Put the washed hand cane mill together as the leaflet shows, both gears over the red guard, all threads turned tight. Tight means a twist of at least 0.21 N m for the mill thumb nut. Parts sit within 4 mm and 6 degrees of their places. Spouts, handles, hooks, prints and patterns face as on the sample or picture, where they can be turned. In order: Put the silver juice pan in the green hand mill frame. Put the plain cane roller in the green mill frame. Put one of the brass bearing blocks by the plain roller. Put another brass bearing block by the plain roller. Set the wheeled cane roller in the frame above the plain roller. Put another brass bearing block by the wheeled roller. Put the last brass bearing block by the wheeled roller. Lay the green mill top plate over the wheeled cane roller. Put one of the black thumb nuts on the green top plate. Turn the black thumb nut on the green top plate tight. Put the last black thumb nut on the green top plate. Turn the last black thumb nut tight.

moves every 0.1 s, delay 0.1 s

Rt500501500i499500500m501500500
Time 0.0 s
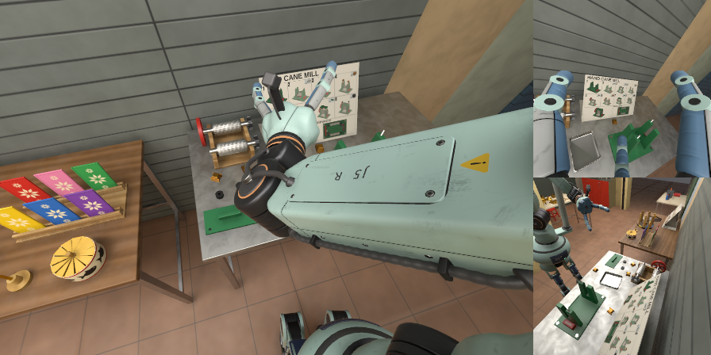C555 R513570348520514597597513479142t500418647i571541647m429541647e554505247

Rt500512500i490494500m510494500
hold
Rt500510499i491495499m509495499
Rt500507499i491495499m509495499
Rt500506500i490495500m510495500
Rt500505500i490494500m510494500
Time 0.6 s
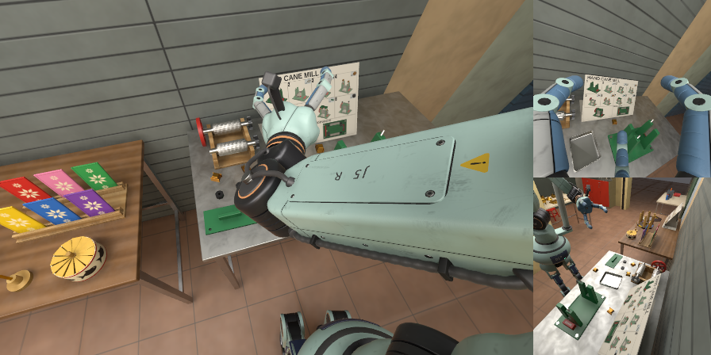C555 R513570348520514597597513479114t500434646i556532646m444532646e554505247

Rt500506500i489494500m511494500
Rt500507500i490494500m510494500
Rt500508500i490494500m510494500
Rt500509500i490494500m510494500
Rt500509500i490494500m510494500
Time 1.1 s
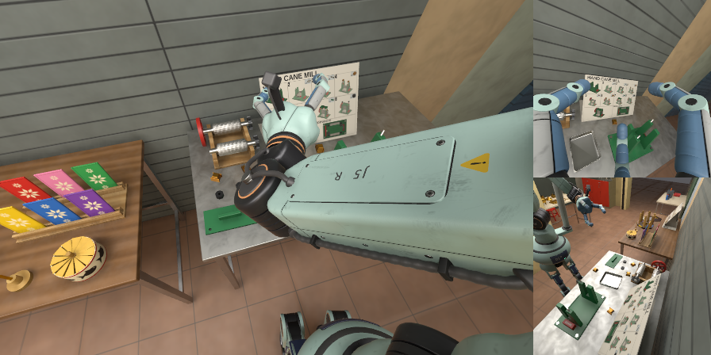C555 R513570348520514597597513479083t500445646i540523647m460523647e554505247

Rt500509500i490494500m510494500
Rt500512500i490494500m510494500
Rt500512500i489494500m511494500
Rt500512500i489494500m511494500
Rt500512500i495497500m505497500
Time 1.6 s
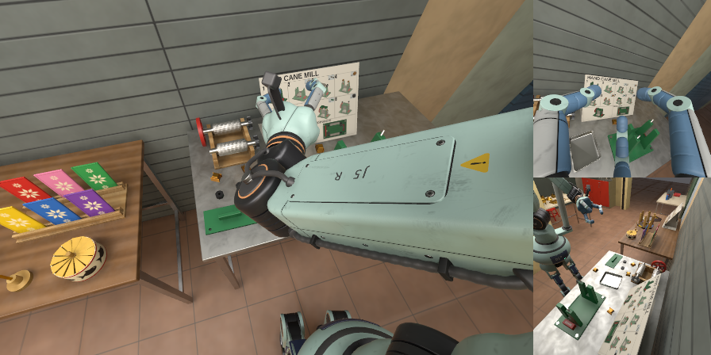C555 R513570348520514597597513479048t500462647i525515647m475515647e554505247

Rt500512500i495497500m505497500
Ri499499500m501499500
Rt500507497i488493495m512493495
Rt500504500i499499500m501499500
Rt500509497i489494495m511494495
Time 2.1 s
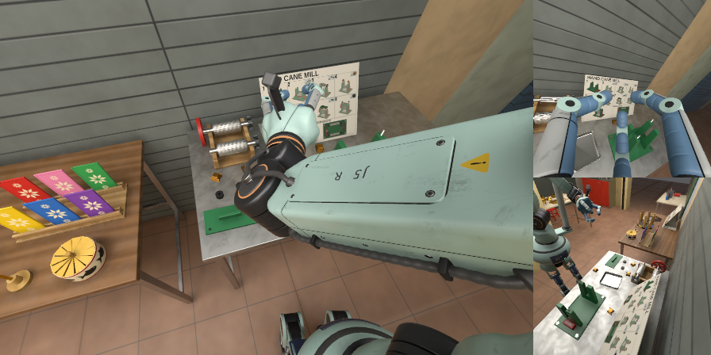C555 R513570348520514597597513479022t500477645i515509645m485509645e554505247

Rt500501502i504502502m496502502
hold
Rt500497502
Ri503502501m497502501
hold
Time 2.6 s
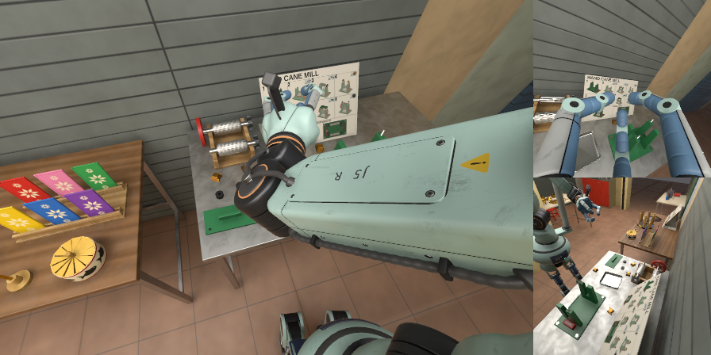C555 R513570348520514597597513479026t500479647i518510647m482510647e554505247

hold
R500502500
R500507500e501507500
R500514500e502516499
R500520499e503522499
R500522498500500500500e501523500
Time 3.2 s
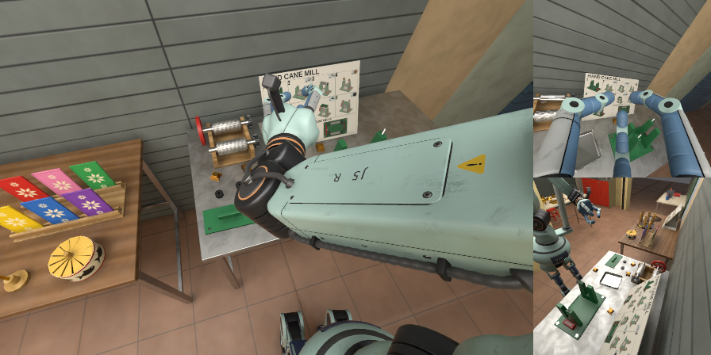C555 R513570348520514597597513479026t500479647i518511647m482511647e554507247

R500525500e499522502
R500525501e498521503
R500521501e500520501
R500518500e501520500
R500520500e501520501
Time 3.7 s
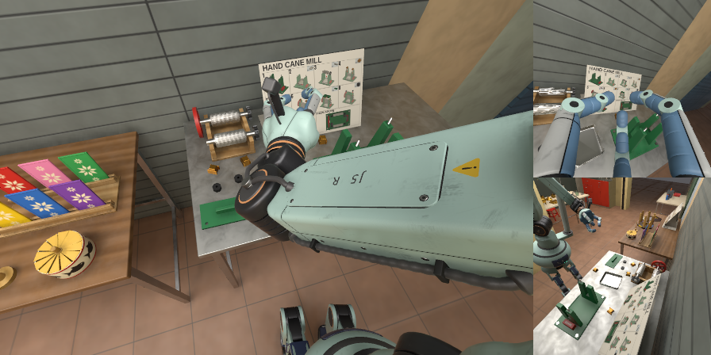C555 R513572347520514597597513479026t500479647i518511647m482511647e554507247

R500520500e500519501
R500520501e500519502
R500520501e501520502
R500520500e501521502
R500521500e501521503
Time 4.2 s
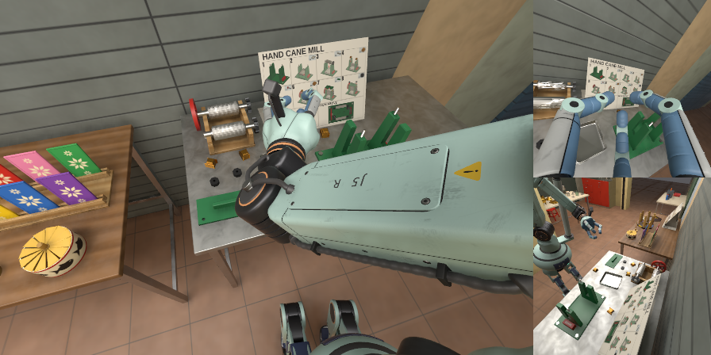C555 R513572346520514597597513479026t500479647i518511647m482511647e554507247

R500520500e502521503
R500518500e503521502
R500515500e506521500
R500509500e506516499
Re504508499
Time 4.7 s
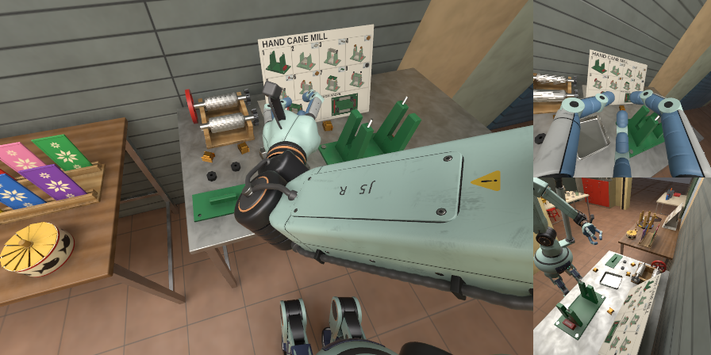C555 R513570344519514597597513479026t500479647i518511647m482511647e557506245

R500500499
hold
R500501500
hold
R501498502500500502500
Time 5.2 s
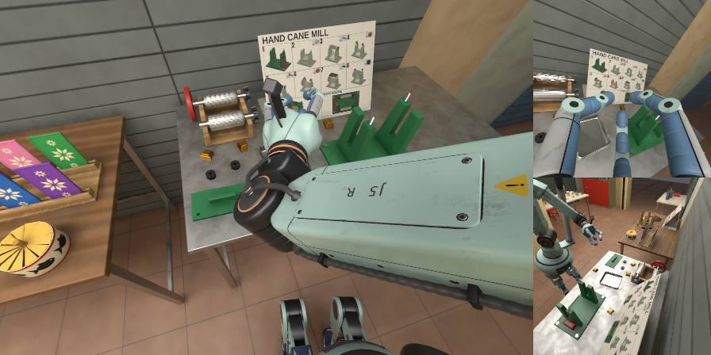C555 R513569343520514597597513479026t500479647i518511647m482511647e557505245

R505488507500501506500
R509480512500501512500
R511478514499502522500
R511479514499503529500
R510483514498504532500
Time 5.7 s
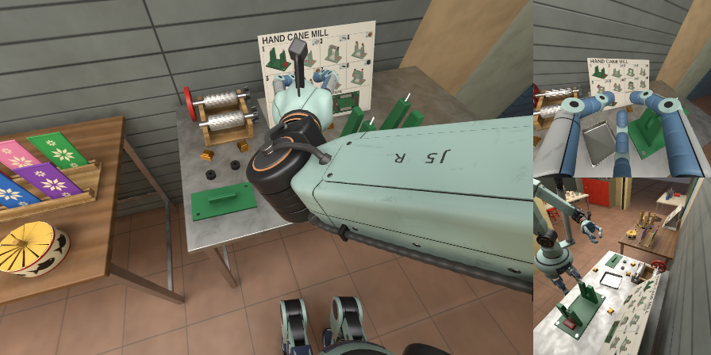C555 R517560349517521596587541475026t500479647i518511647m482511647e563505237

R510488514498505533500
R509498512498506532500
R508506511497507532500
R506513509497508532500
R505518506496510532500
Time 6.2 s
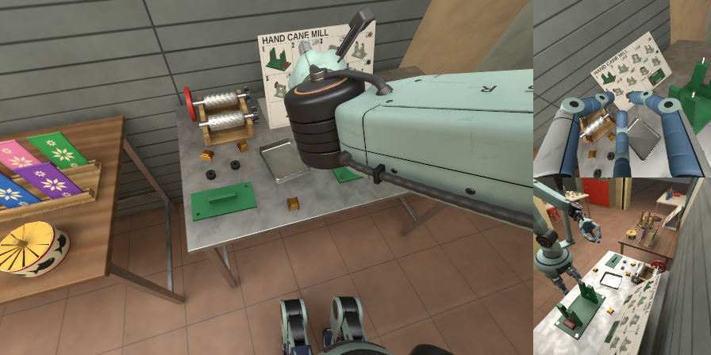C555 R522561356512536593543582463026t500479647i518511647m482511647e562505233

R503519504496510531500
R502519503496511531500
R501520502495512530500
R501520501494512531500
R501520501494513530500
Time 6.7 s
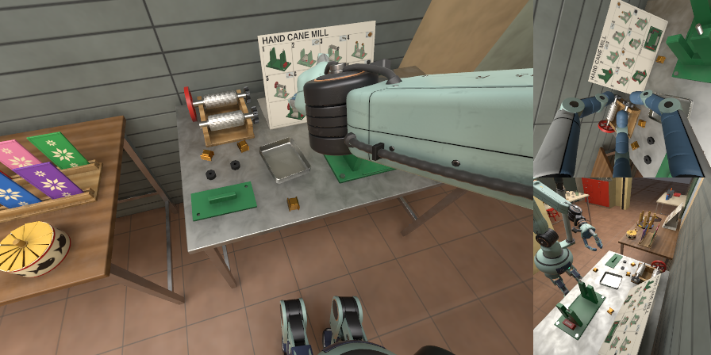C555 R523572357506549587483586452026t500479647i518511647m482511647e559505234

R501520501494514529500
R500520501494515529500
R500520501493516528500
R500520501493517527500
R500521501492518527500
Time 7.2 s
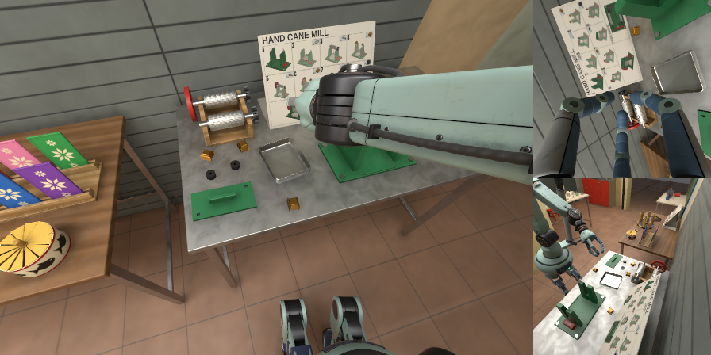C555 R523583357501562579429555457026t500479647i518511647m482511647e556505238

R501520500492518527500
R501520500492518526500
R500520501491519525500
R500520501491520525500
R500520501491521524500
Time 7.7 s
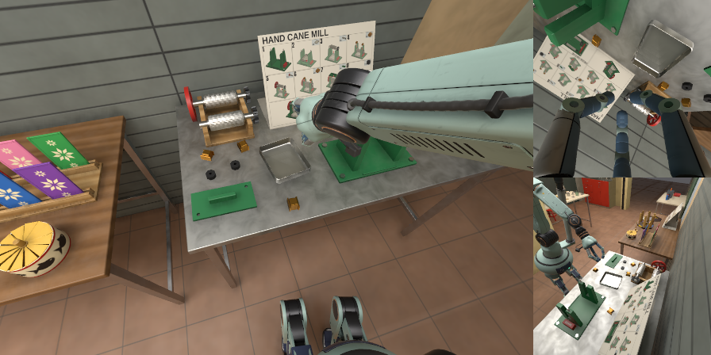C555 R523594357494572569402507484026t500479647i518511647m482511647e553505243

R500520500490522523500
R500521500489522523500
R500521500489522522500
R500520501489523521500
R499520501489524521500
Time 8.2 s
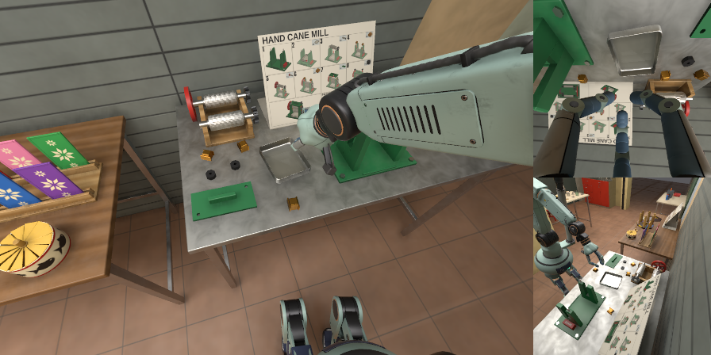C555 R523605357489582557410468529026t500479647i518511647m482511647e550507251

R500520501488525520500
R500520500488524518500
R500522501488524517500
R500526501488524516500
R500529501490520513500
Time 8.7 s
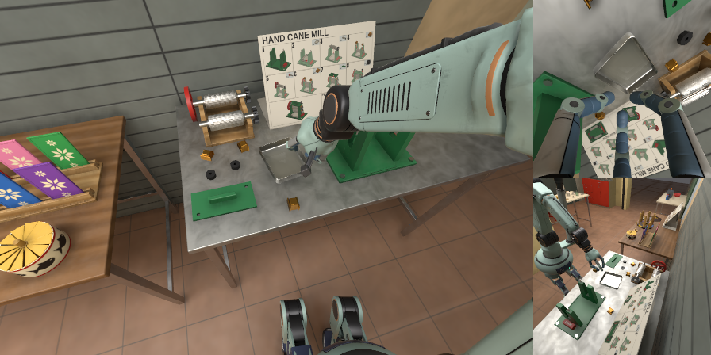C555 R523618357484588544449455573026t500479647i518511647m482511647e548510262

R500529500493514509500
R500525500497508505500
R500517500
R500509500500500500500
hold
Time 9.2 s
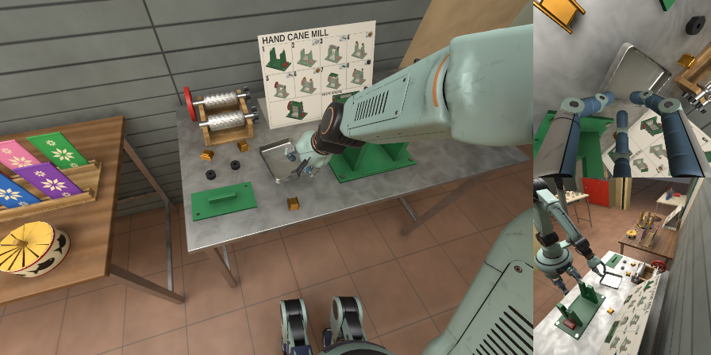C555 R523629357482590540463456582026t500479647i518511647m482511647e547513270

hold
hold
R497495499498500499500
R495491497495500498500
R494495496494500498500
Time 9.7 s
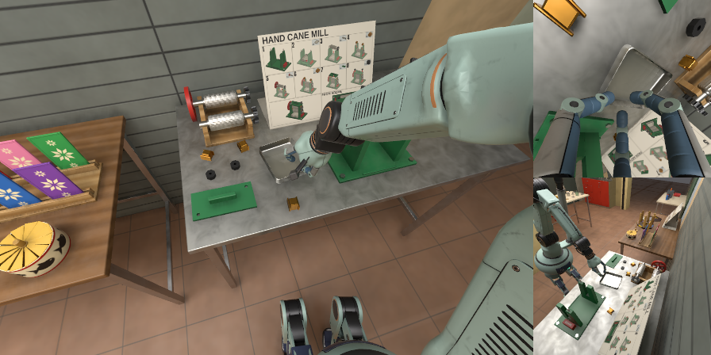C555 R522627357483591537462459583026t500479647i518511647m482511647e547513269

R493503495495500498500
R495508497497500498500
R498509499
R500506500
R500503500
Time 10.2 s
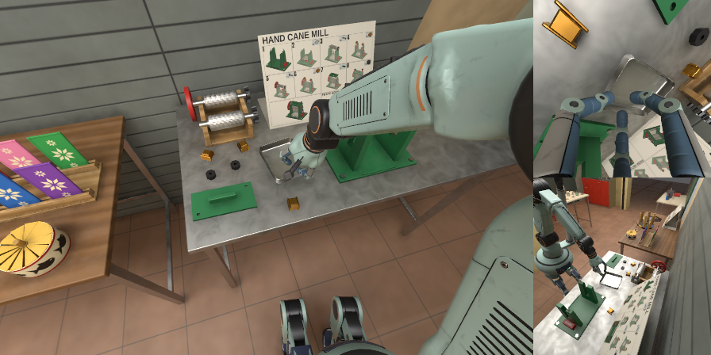C555 R520630355486593533461464585026t500479647i518511647m482511647e545514271

hold
hold
R500510499
R499520499
R499524500
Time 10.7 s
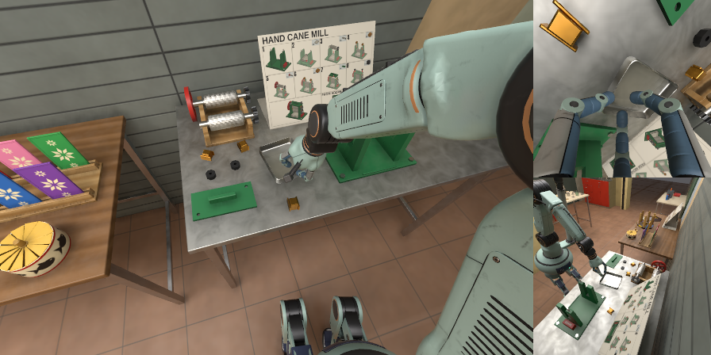C555 R520635355485593533462464585026t500479647i518511647m482511647e545515274

R500522500
R500519500
R500515500
R500508500
hold
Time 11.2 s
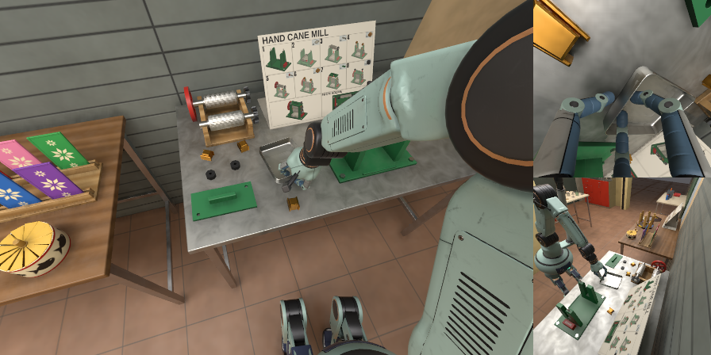C555 R519644355485593533461464585025t500480646i518511647m482511647e543518280

hold
Rt500504501i496497500m504497500
hold
Rt500504500i496497500m504497500
Rt500505500i495498500m505498500
Rt500505500i495498500m505498500
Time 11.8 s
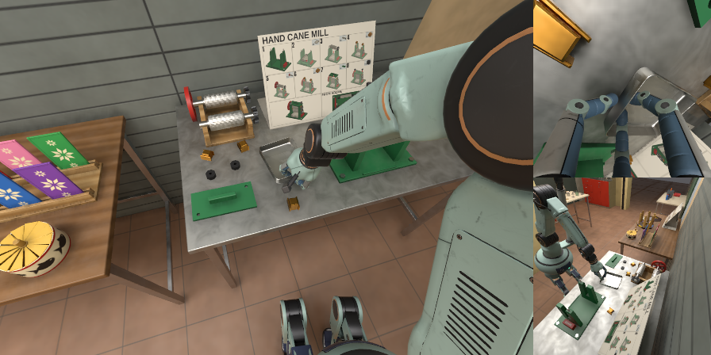C555 R519644355485593533461464585016t500485647i514508647m486508647e543519280

Rt500505500i495497500m505497500
Rt500500499i495497500m505497500
Rt500499499i495497499m505497499
Ri494496499m506496499
Rt500505498i493496496m507496496
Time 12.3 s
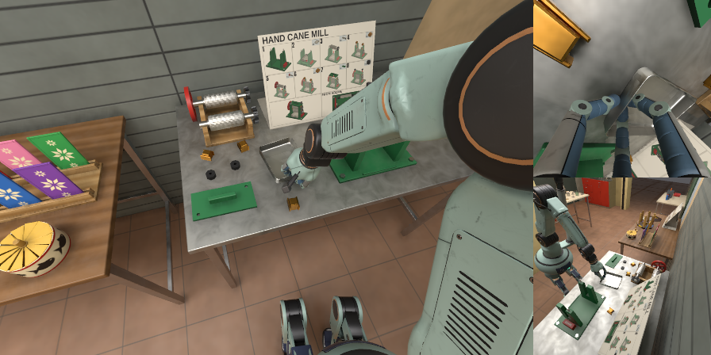C555 R519644355485593533461464585005t500487647i508505647m492505647e543519280

Rt500517492i481489486m519489486
Rt500526484i471483473m529483473
Rt500528481i468481469m532481469
hold
hold
R500486500
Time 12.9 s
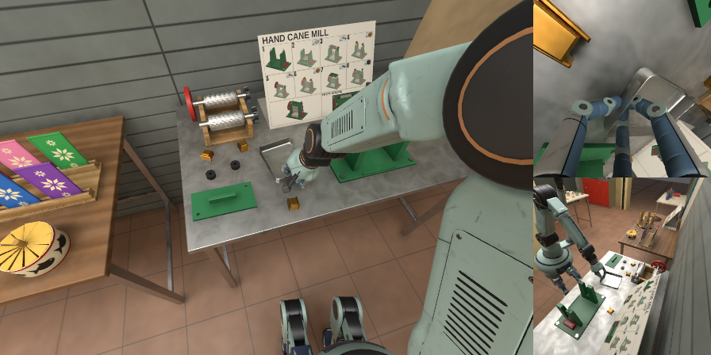C555 R519644355486593533461464585000t500491645i505504646m495504646e543519280

R500472500
R500459499
R500450499500501500500
R500445500500502500500
R501444500500502501500
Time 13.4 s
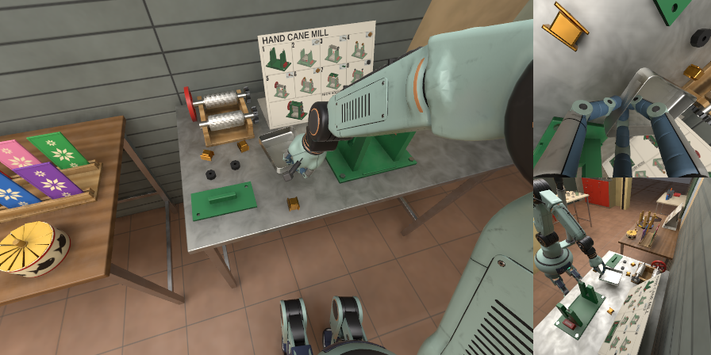C555 R520625355486593533462465586000t500491645i505504646m495504646e546511266

R504444500500502501500
R509446501500502500500
R519451503501502500500
R529455504501503500500
R539465504
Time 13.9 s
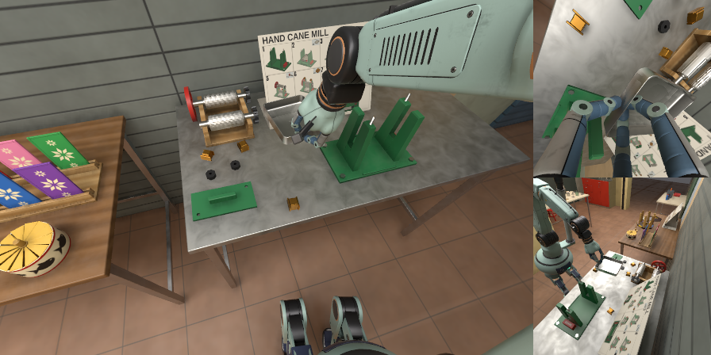C555 R526596356487593533466464587000t500491645i505504646m495504646e550507253

R546475506500502500500
R551486507500503500500
R553493507
R554497506501502499500
R555499507501503499500
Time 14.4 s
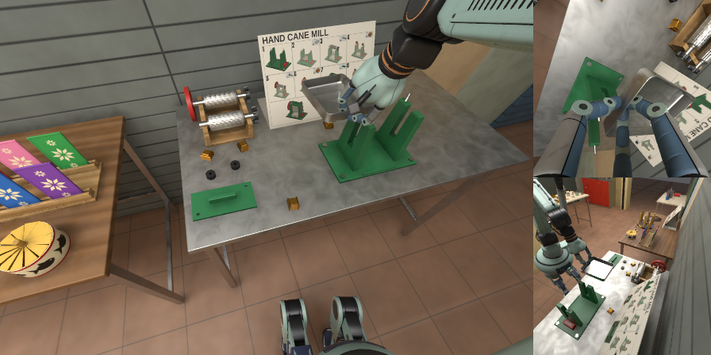C555 R552586359488593534470464588000t500491645i505504646m495504646e551507254

R555500507500503499500
R552501507500502499500
R547501506501502500500
R540501504
R529502503500501499500
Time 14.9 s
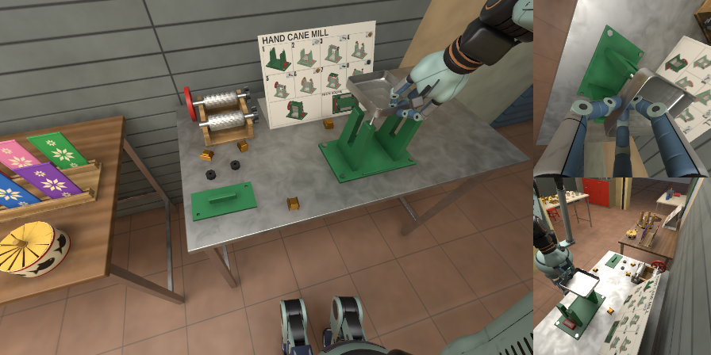C555 R580587363489593534473464589000t500491645i505504646m495504646e556510263

R519502503
R510501502
R504500500
hold
R500500500501500500500
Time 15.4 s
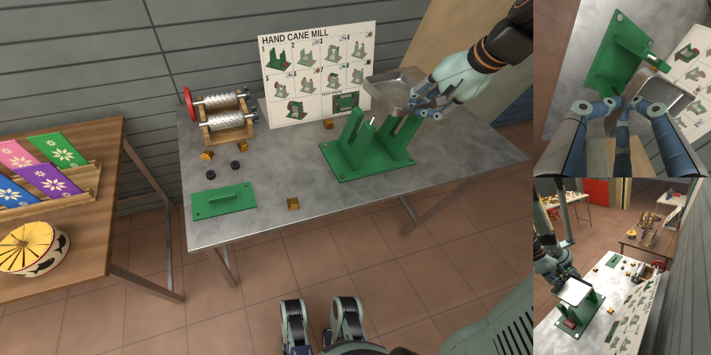C555 R588587364490594534474465590000t500491645i505504646m495504646e557511265

hold
hold
R500505499501500500500
R500510498502500500500
R499511498503500501500
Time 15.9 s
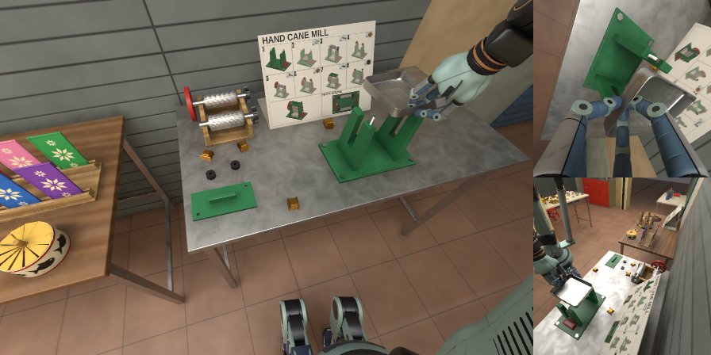C555 R588589364490593535473464589000t500491645i505504646m495504646e557511265

R499511498
R500513499502500500500
R500516500
R499518499
R500519500
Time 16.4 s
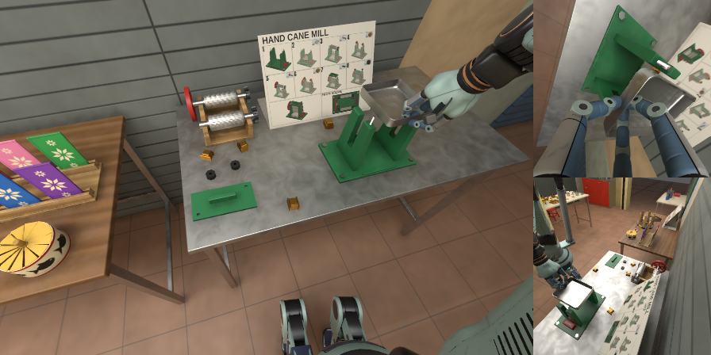C555 R588597363489592538474461588000t500491645i505504646m495504646e558511265

R500521500
R500524500
R500531500
R500538500
R500544500
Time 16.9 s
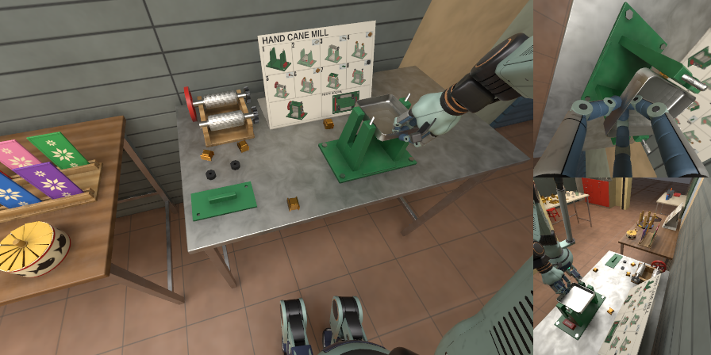C555 R588612363489592538474461588000t500491645i505504646m495504646e560514271

R500544500
R500543500
R500539500
R500530500
R500520500
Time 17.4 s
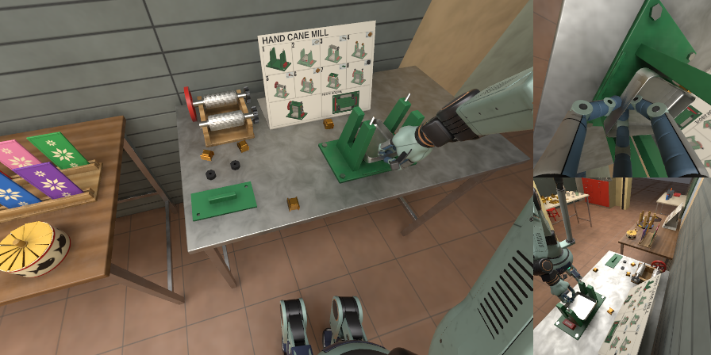C555 R587634363489592537474461588000t500491645i505504646m495504646e564520281

R500511499
R500505499
R500501500
hold
hold
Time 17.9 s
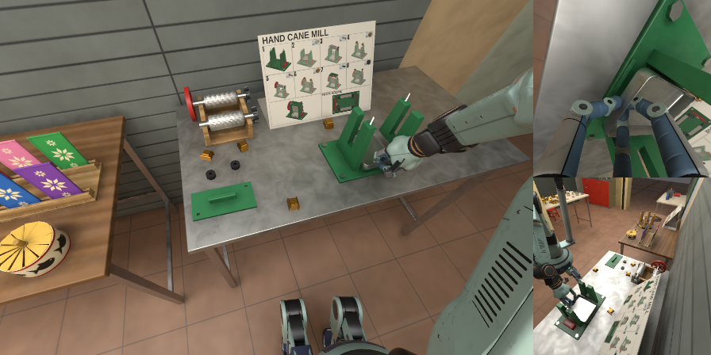C555 R588639363489592537474461588000t500491645i505504646m495504646e565521283

hold
R500502500501500501500
R500505500502500501500
R500506499
R500505499
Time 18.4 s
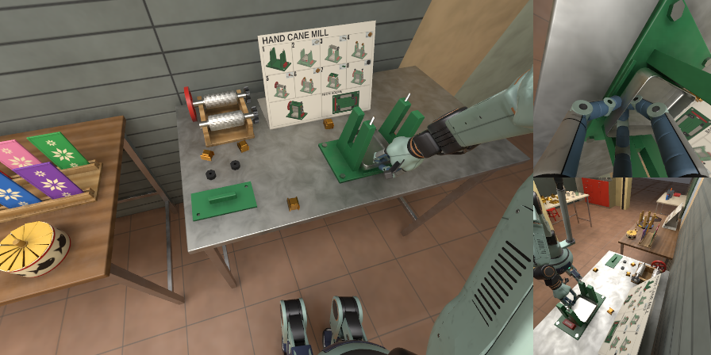C555 R587641363489592539474460588000t500491645i505504646m495504646e566522284

R500503500
R500503500t500522486i472482474m528482474
Rt500518490i476484480m524484480
Rt500516491i478485482m522485482
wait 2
R500500500t500512494i482488487m518488487
Rt500508497i487490491m513491491
Rt500505498i493494495m507494495
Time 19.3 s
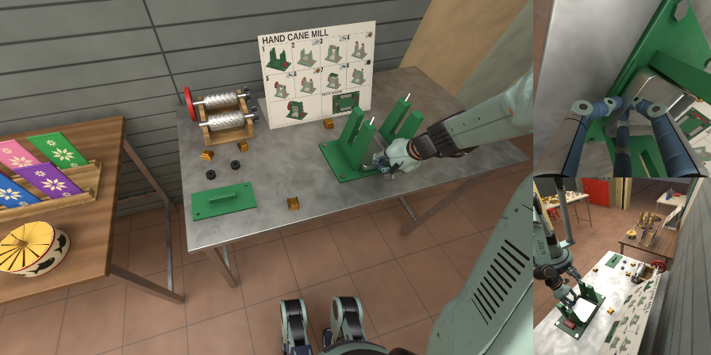C555 R587641363489591539474459588000t500491645i505505646m495505646e566522284

Rt500503499i495495496m505495496
R500500500
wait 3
R500500500
hold
Ri495494496m505494496
hold
hold
R500502500t500501499i499496497m501496497
R500504499t500496500i505500499m495500499
R500504499t500492501i510503500m490503500
Rt500491502i510503501m490503501
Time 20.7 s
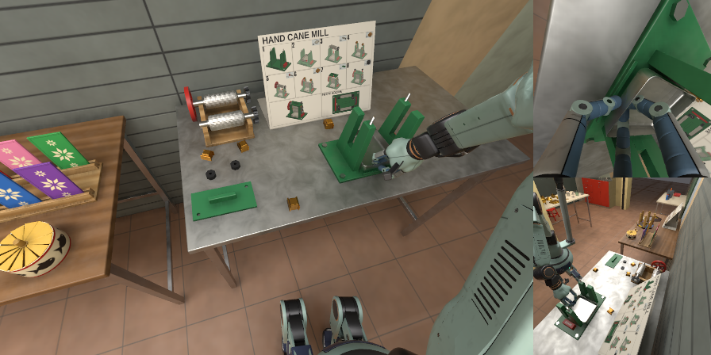C555 R587641363489591539474459587005t500491644i508507646m492507646e566522284

Rt500489503i509502501m491502501
Rt500488505i504501501m496501501
R500498499t500487505i501500500m499500500
R500494499t500485506i499500500m501500500
R500490499t500486505i498500500m502500500
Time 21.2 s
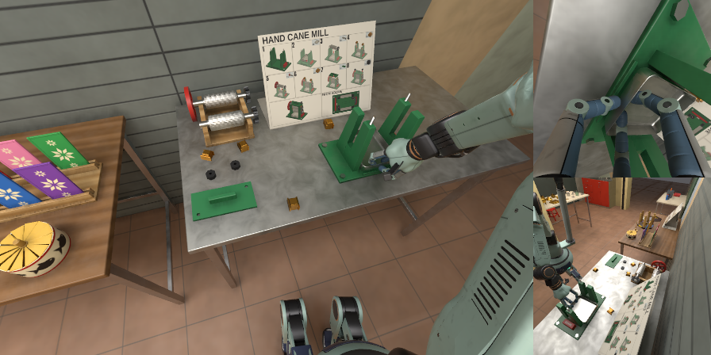C555 R587640363489591539474459587020t500486645i518509647m482509647e565521283

R500487500t500489504
R500489500t500502500
Rt500507498
hold
R500500501t500504499
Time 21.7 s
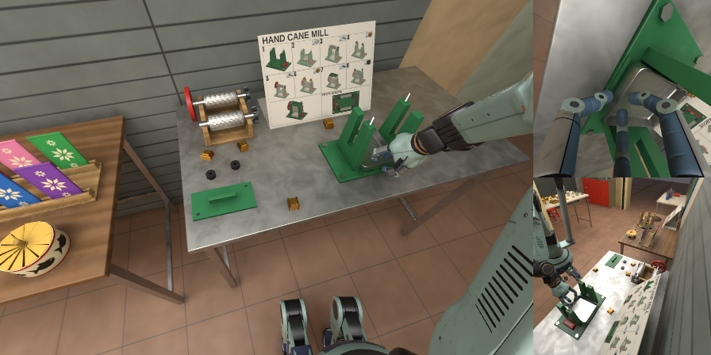C555 R587636363489591539474459588022t500479648i516509647m484509647e565520281

Rt500502499
R500504500
R500508500
R500510501
R500509500
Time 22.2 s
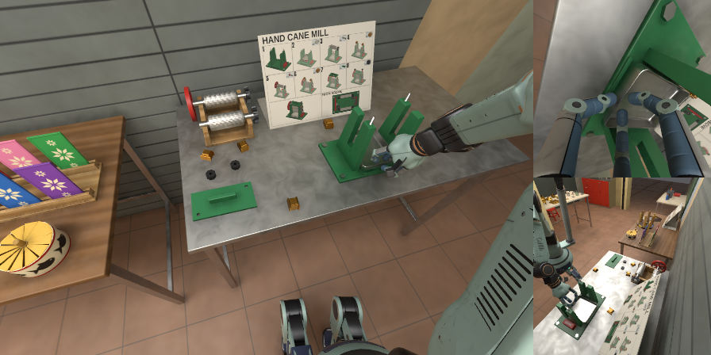C555 R587638363489591539474459588020t500482646i516509647m484509647e565521282

R500506499
R500502497
R501501497t500498501
R501501498t500497502
Rt500498501
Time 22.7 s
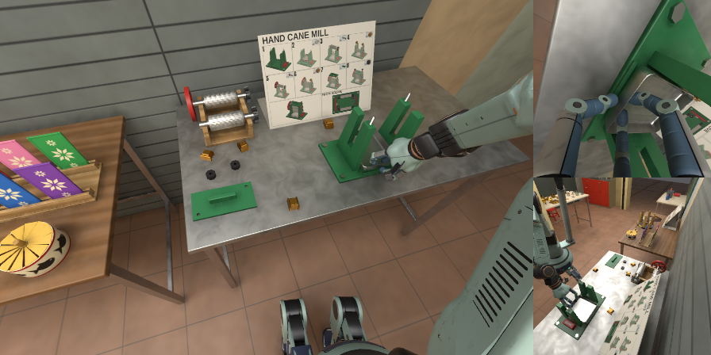C555 R588640362489591539474459588020t500483646i516510647m484510647e566521283

R500500499
hold
Rt500501500
hold
hold
R500497501
